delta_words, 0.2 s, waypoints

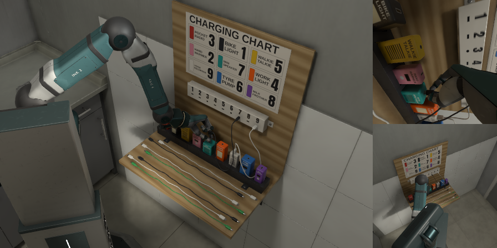R 88 1025 1047, 55 78 -30, 61 -14 78, 0, tips 13 38 124, 18 59 125, 7 45 63. Base. Camera 1989, 0 67 74, 100 0 0

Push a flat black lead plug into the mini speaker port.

R down 4 near 2 tipaway 0t508521492i501477490m500500500 B500500500
